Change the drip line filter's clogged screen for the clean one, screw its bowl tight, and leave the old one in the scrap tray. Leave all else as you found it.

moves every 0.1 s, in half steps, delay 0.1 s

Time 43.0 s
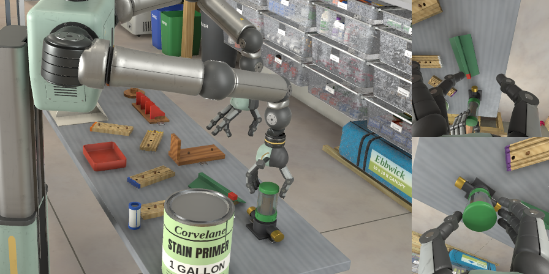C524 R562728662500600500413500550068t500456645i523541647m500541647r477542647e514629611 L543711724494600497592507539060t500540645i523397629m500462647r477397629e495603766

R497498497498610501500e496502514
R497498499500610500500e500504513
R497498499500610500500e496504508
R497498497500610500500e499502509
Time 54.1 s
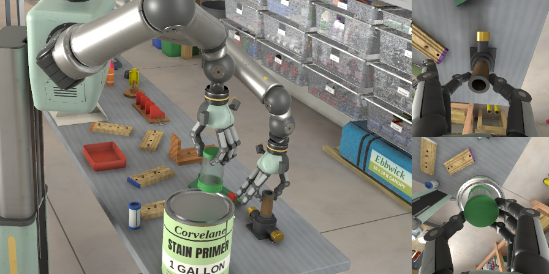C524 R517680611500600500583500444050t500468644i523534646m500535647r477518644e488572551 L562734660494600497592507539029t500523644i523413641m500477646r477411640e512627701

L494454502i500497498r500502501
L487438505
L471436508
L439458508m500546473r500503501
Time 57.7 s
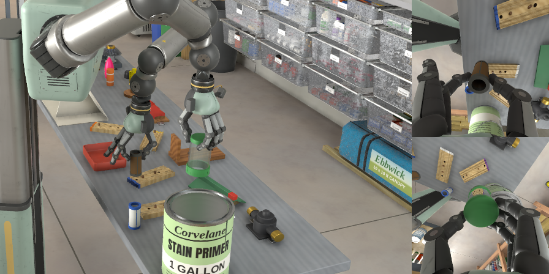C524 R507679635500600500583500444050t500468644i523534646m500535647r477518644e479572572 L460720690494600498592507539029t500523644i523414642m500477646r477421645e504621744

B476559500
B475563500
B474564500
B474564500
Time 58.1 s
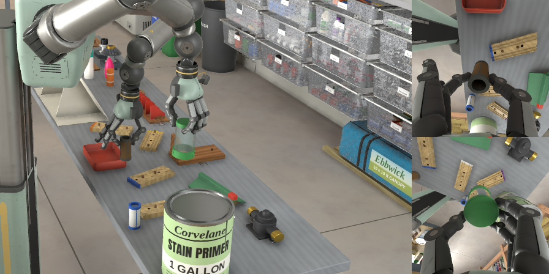C524 R496679661500600500583500444050t500468644i523534646m500535647r477518644e468572597 L449720716494600498592507539029t500523644i523414642m500477646r477421645e493621769

B474564500
B476560500
B477557500
B478554500
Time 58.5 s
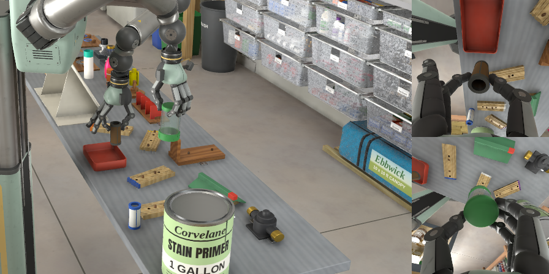C524 R484679689500600500583500444050t500468644i523534646m500535647r477518644e456572624 L437720744494600498592507539029t500523644i523414642m500477646r477421645e482621797

B481549500
B483543500
B486535500
B489527500
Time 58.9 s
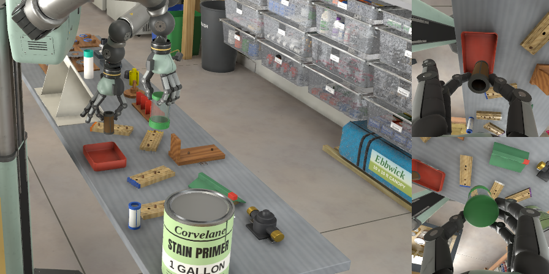C524 R476679709500600500583500444050t500468644i523534646m500535647r477518644e447572646 L429720764494600498592507539029t500523644i523413642m500477646r477421645e473621818

B492519500
Rt500530491i500474492m500475493r500500501 Lt500470486m500546472r500501500 B495511500
hold
hold
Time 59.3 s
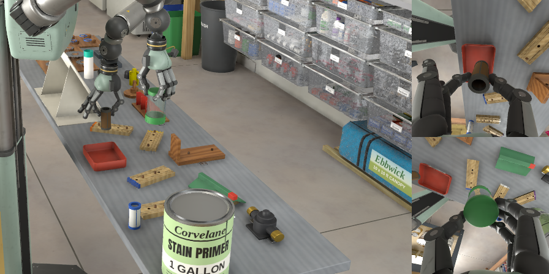C524 R472679716500600500583500444050t500467644i523534646m500535646r477519644e443572655 L426720771494600498592507539029t500523644i523413642m500477646r477422645e469621827

hold
hold
hold
hold
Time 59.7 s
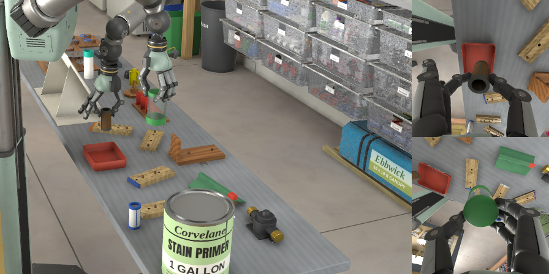C524 R473680715500600500583500444050t500467645i523533646m500534646r477518645e443572655 L426720770494600498592507539029t500523644i523413642m500477646r477423645e469621827

L498508501508500504500t500473488m500544475
L502524493520500510500t500478492i500498499m500537482r500501500e504496444
L507546485539500516500t500483495m500530487e502496387
Rt500531490r500499499 L511564477554498522500t500486496m500526489e490514353
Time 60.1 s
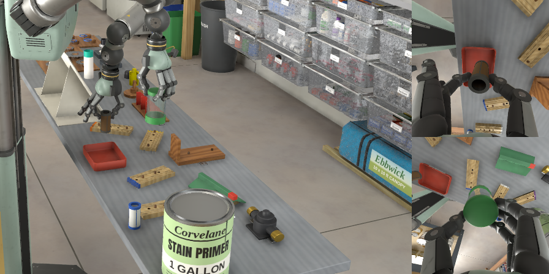C524 R472679716500600500583500444050t500467645i523533646m500534646r477518645e443572655 L426724770489599509592507540029t500524644i523413641m500477646r477423645e469621821

L511574475553498524500t500488497m500522492r500499500e477544358
L507574483542498519500t500489497m500520493e468562386
L502562493522498509500t500490497m500518494e474552435
L499548503m500516494
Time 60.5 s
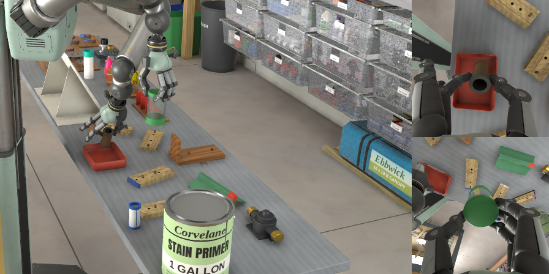C524 R473680714500600501583500444050t500467645i523533646m500534646r477518644e443572655 L428740766473587542590507543030t500525645i523412640m500477646r477422645e465629792

L500534506t500491498m500515495
L501522502t500494499m500510497
L503514490t500497499i500499499m500506499r500498499
L506508481t500497499i500498499m500504499r500497499
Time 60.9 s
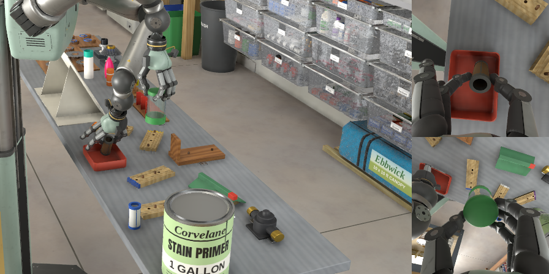C524 R473679716500600500583500444050t500467645i523533646m500534646r477518644e444572655 L428747766473587542590507543031t500526645i523412640m500477646r477422645e462635789

L507510478t500499500i500499500m500502500r500499500
L508512480t500499500m500501500r500501500
L507514485t500501500i500501501m500500499
L506512487m500499500
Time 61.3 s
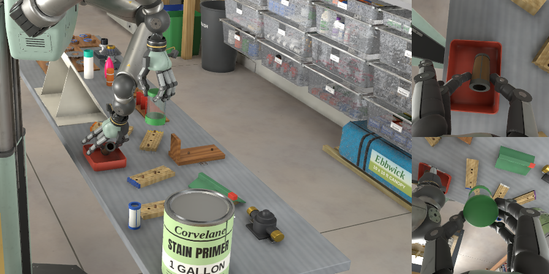C524 R473680715500600500583500444050t500467645i523533646m500534646r477518644e444572655 L430749761473586543590506543033t500527645i523411640m500476646r477421645e460637785

L504508492t500501500
L501502497t500503500m500497500
Lt500506500i500495497m500494500r500495498
L498498501i500493495m500494500r500488494
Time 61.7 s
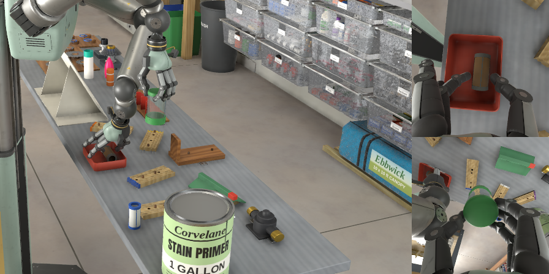C524 R473679715500600500583500444050t500467645i523533646m500534646r477518644e444572655 L431751759473587542590507543037t500528645i523411640m500474646r477422644e459638782

Lr500478486
Li500490492r500483489
Lr500487491
L499500503i500493494r500494495
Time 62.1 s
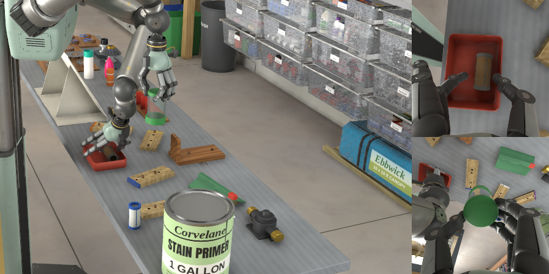C524 R473679715500600500583500444050t500467645i523533646m500534646r477518644e444572655 L431751759473587542590506543046t500533645i523403634m500469646r477402633e459638782

hold
Lr500499499
L498498501r500496496
Lr500496496
L499490503t500501500m500498501
L499478503r500496496
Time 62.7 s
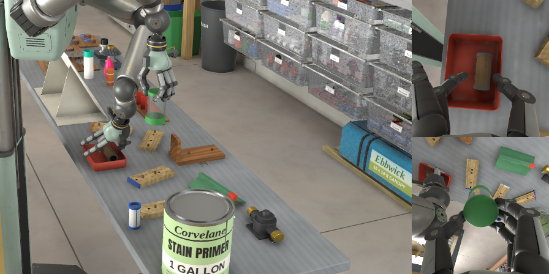C524 R473679715500600500583500444050t500467645i523533646m500534646r477518644e444572655 L431751759473587542590506543047t500533645i523399630m500469646r477400632e459638782

L498464505487500494500t500503499m500496500r500496496
L494452506467500484500t500505500m500495500e542456591
L486440509450500477500e544460631
L471430508440500474500e532464639
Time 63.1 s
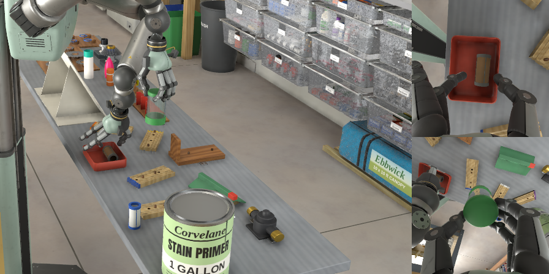C524 R473680715500600501583500444050t500467645i523533646m500534646r477518644e444572655 L431744759479592532590506543052t500535645i523399630m500466647r477400632e464632792

L455432505445500476500t500502500e516474609
L445444500470502487500e505482540
L450460496490504497500e501486496
L468480494
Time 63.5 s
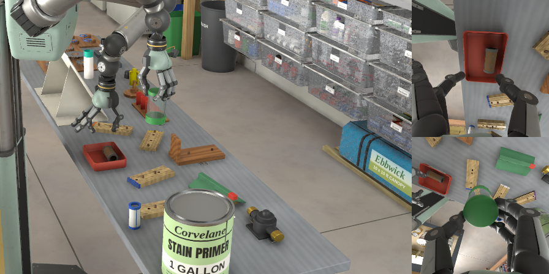C524 R473679716500600500583500444050t500467645i523533646m500534646r477518644e443572655 L424730760494600497591507540057t500538645i523399630m500463647r477400632e469626812

L486492496
hold
hold
hold
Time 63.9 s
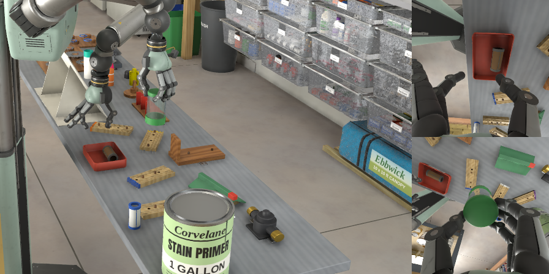C524 R473680715500600501583500444050t500467645i523533646m500534646r477518644e443572655 L420727759494600497592507539058t500539645i523399630m500463647r477400632e469625810

hold
hold
hold
L497500499
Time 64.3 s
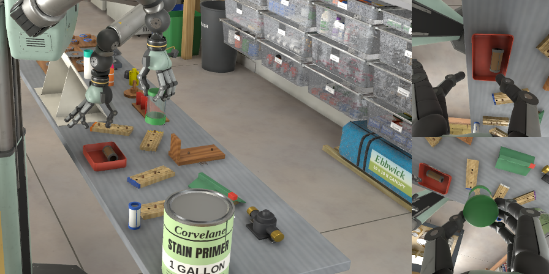C524 R473679715500600500583500444050t500467645i523533646m500534646r477518644e443572655 L420727759494600497592507539058t500539645i523399630m500463647r477400632e469625810

L497500499
hold
hold
hold
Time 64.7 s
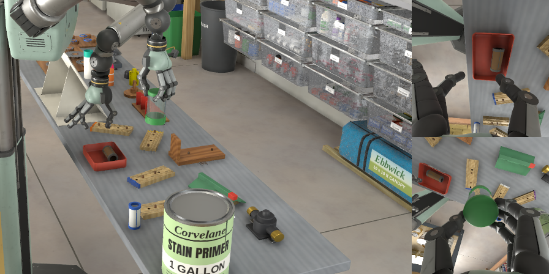C524 R473679715500600500583500444050t500467645i523533646m500534646r477518644e443572655 L420727759494600497592507539058t500539645i523399630m500463647r477400632e469625810

B501496500
B504490500
B507482500
B511474500
Rm500476494r500500501 B514466500
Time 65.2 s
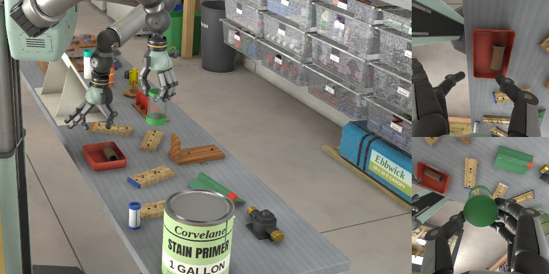C524 R474679713501600500583500444050t500467645i523533646m500534646r477518644e445572651 L421727756494600497592507539058t500539645i523399630m500463647r477400632e470625806

B516459500
B518453500
B520447499
B522444499
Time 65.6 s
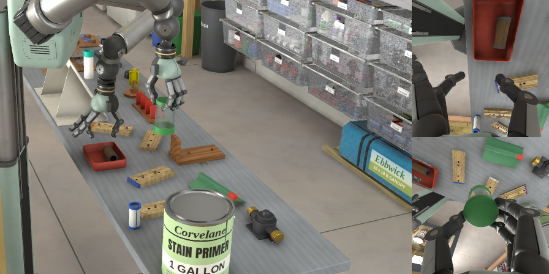C524 R482680695500600500583500444050t500467645i523533646m500534646r477518645e452572634 L429727738494600497592507539058t500539645i523399630m500463647r477400632e477625789

B523442500
B524438500
B525437500
B525437500
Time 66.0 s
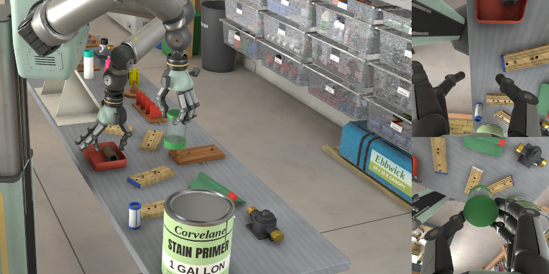C524 R492679669500600500583500444050t500467645i523533646m500534646r477518645e463572608 L439727712494600497592507539058t500539645i523399630m500463647r477400632e488625763

B524438500
B523440499
B522444499
B521447500
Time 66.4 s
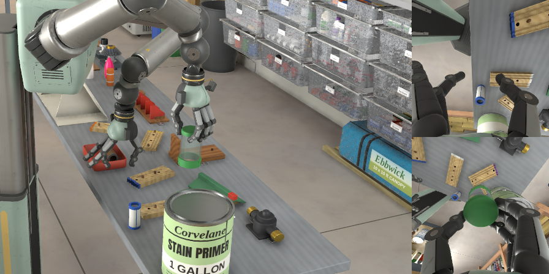C524 R503680641500600501583500444050t500467645i523533646m500534646r477518645e474572581 L450728684493600497592507539058t500539645i523399630m500463647r477400632e499625736

B519452500
B516459500
B514465500
B511473500
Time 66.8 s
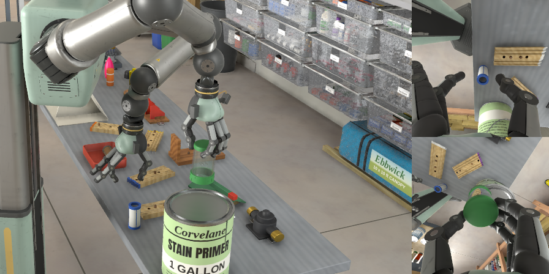C524 R512680620500600501583500444050t500467645i523533646m500534646r477518645e482572560 L459728663493600497592507539058t500539645i523399630m500463647r477400632e508625715

Rr500499499 B507481500
B504489500
hold
hold
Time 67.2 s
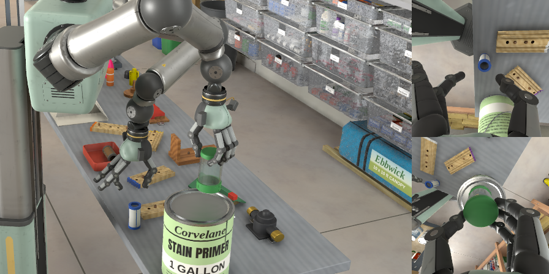C524 R516680611500600501583500444050t500467645i523533646m500534646r477518645e486572551 L463727654493600498592507539058t500539645i523399630m500463647r477400632e512625706

hold
hold
hold
L501506497
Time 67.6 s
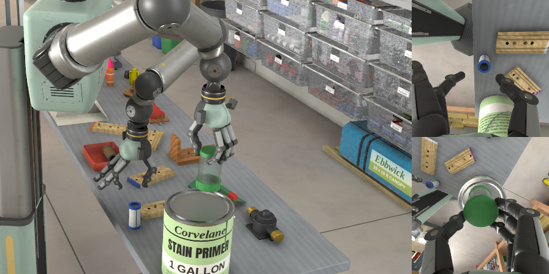C524 R515679612500600500583500444050t500467645i523533646m500534646r477518645e486572551 L462727655494600497592507539058t500539645i523399630m500463647r477400632e512625706

L504514501
L507520502
L505522502
L503516503
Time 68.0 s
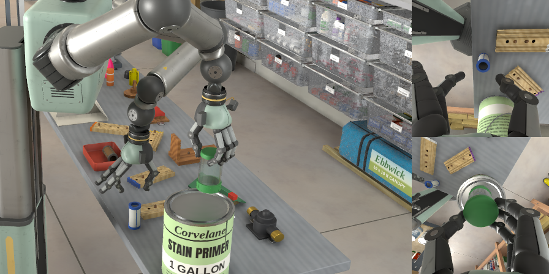C524 R516680611500600500583500444050t500467645i523533646m500534646r477518645e486572551 L464730654494600497592507539058t500539645i523399630m500463647r477400632e512627706

hold
hold
hold
hold
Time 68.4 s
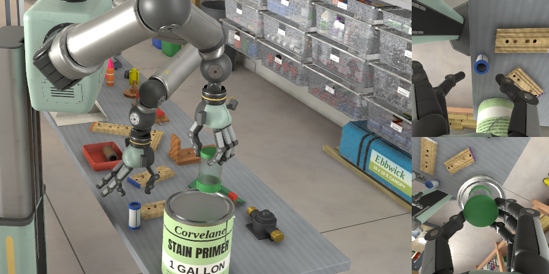C524 R515679611500600500583500444050t500467645i523533646m500534646r477518645e486572551 L465732654494600497592507539058t500539645i523399630m500463647r477400632e511629707

hold
L498498505
hold
hold
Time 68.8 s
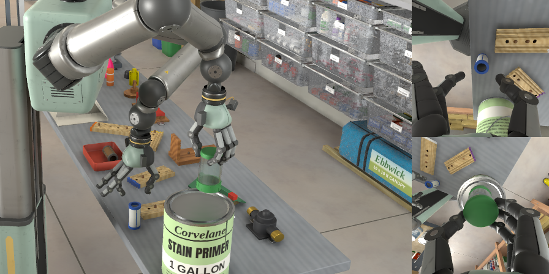C524 R515679611500600500583500444050t500467645i523533646m500534646r477518645e486572551 L465732655494600497592507539058t500539645i523399630m500463647r477400632e511629707

hold
L497512503t500496500m500504500r500497497
L494528502m500505499
L494542502t500485497i500501501m500522495r500499499
L497550503t500498500i500499499m500502500r500497497
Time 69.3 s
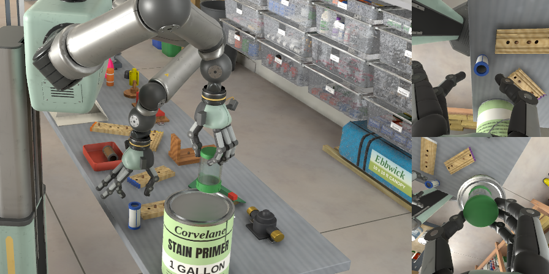C524 R515679611500600500583500444050t500467645i523533646m500534646r477518645e486572551 L464735655494600497592507539054t500537645i523399630m500465647r477401632e511631707

L497550503t500494499m500508499
L496542501t500501501m500497502r500496496
L499526503t500496501m500503501
L498512501t500493501m500503501
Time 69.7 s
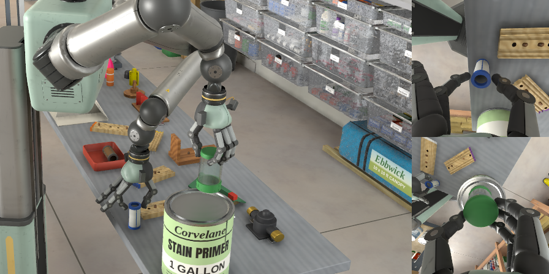C524 R515679611500600500583500444050t500467645i523533646m500534646r477518645e486572551 L464746655494600497592507539038t500531644i523399631m500475646r477402633e509639707

Lt500490500m500504500
Lt500498500m500505500
Lt500494498m500511497
L497500503500498500500t500483493i500501501m500530487r500499499
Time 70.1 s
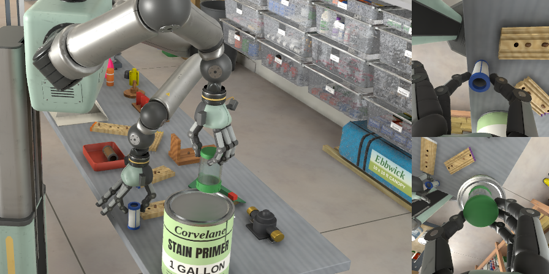C524 R515679611500600500583500444050t500467645i523533646m500534646r477518645e486572551 L464747655494600497592507539033t500526645i523399631m500475647r477402633e509640707

Lt500470486i500504504m500543475r500502501
L499500503499502498500t500468484i500507506m500545472r500504503
Lt500468485i500508506m500545473r500505504
L498498501i500506505r500503502
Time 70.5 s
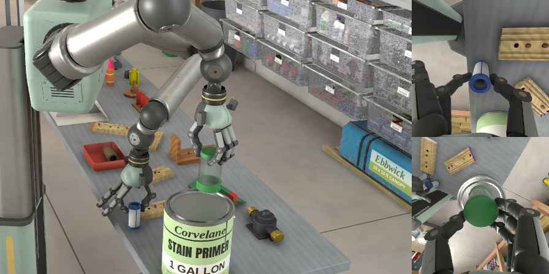C524 R515679611500600500583500444050t500467645i523533646m500534646r477518645e486572551 L464748655494600497592507539029t500525644i523403634m500478645r477407637e509640707

Li500506504r500502501
Li500506504
L497496503r500503502
L497484503i500505503r500505503
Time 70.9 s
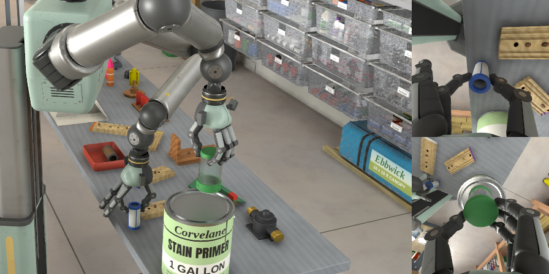C524 R515679611500600500583500444050t500467645i523533646m500534646r477518645e486572551 L464748655494600497592506539028t500524644i523410639m500478645r477411640e509640707

L498468501e508470497
L498444501
L498424501i500503501r500502501
L498416501
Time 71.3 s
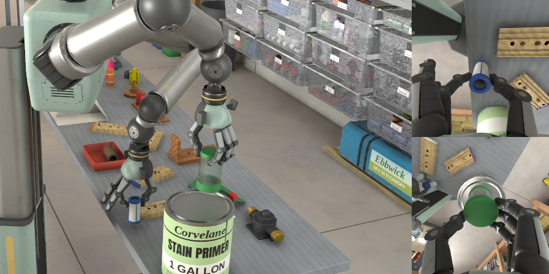C524 R516679611500600500583500444050t500467645i523533646m500534646r477518645e486572551 L464741655494600497592507539028t500524644i523415642m500478645r477415642e510634706

L498410501i500503501r500502501
L497410503i500504502r500502501
L499410503i500505502
L505410502
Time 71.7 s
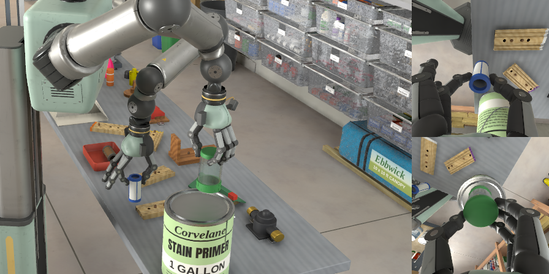C524 R515679611500600500583500444050t500467645i523533646m500534646r477518645e486572551 L464722655494600497592506538028t500524644i523418643m500478645r477417643e512621707

L516414503e496426527
L546432504e495438546
L576456506e493458561
L596478508r500502501
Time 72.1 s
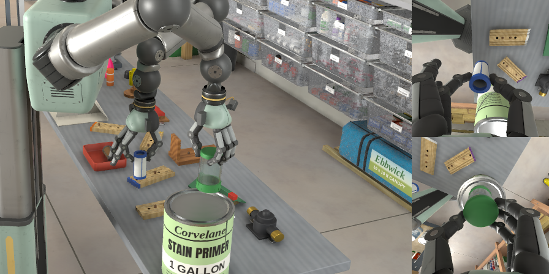C524 R515679611500600500583500444050t500467645i523533646m500534646r477518645e486572551 L469704655494600497592506538028t500524644i523422645m500478645r477418643e511606713

L606492508
L608500508502500499500
L606500508
L604498507e496494514
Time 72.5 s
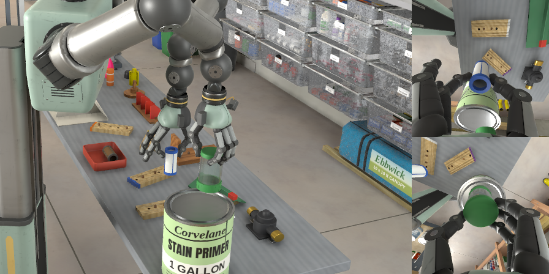C524 R516680611500600500583500444050t500467645i523533646m500534646r477518645e486572551 L492701656494600498592507538028t500524644i523422645m500478645r477419644e510603724

L604498507e498492505
L606498506e499492496
L606498508
L606498508
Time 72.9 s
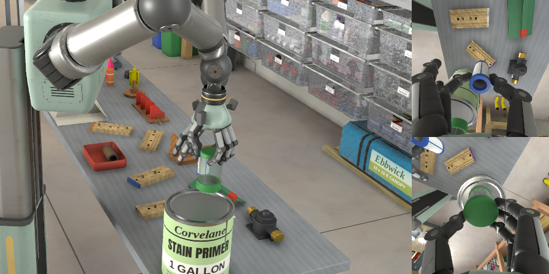C524 R515679611500600500583500444050t500467645i523533646m500534646r477518645e486572551 L516701657494600498592506538028t500524644i523422645m500478645r477419644e510601726

L606500508502498499500
L604500507
L604498507
L604500507
